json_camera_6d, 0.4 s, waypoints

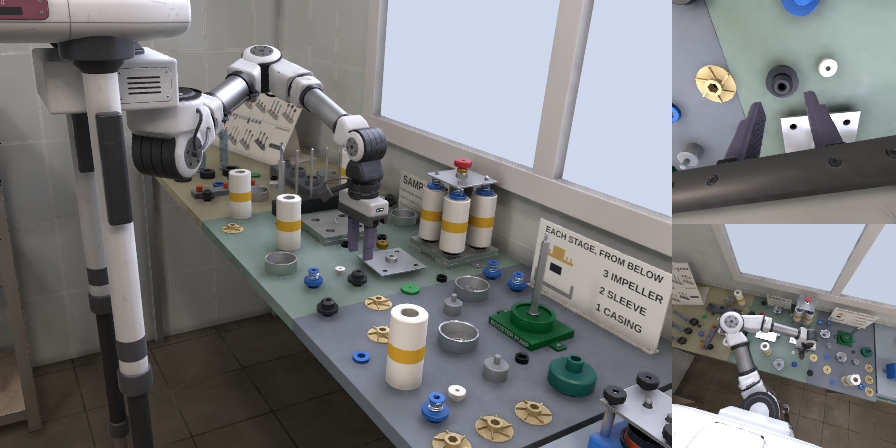R 51 54 1265, -3 93 36, -55 -32 77, 41. Base. Camera 588, 4 -93 -36
{"arm": {"position": [0.051, 0.054, 1.265], "rotation": [-0.835, 0.173, -0.522, -0.549, -0.320, 0.772], "gripper": 0.041}, "base": [0.000, 0.000, 0.000]}

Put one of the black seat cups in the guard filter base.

{"arm": {"position": [0.045, 0.098, 1.278], "rotation": [-0.825, 0.178, -0.536, -0.564, -0.317, 0.763], "gripper": 0.041}, "base": [0.000, 0.000, 0.000]}
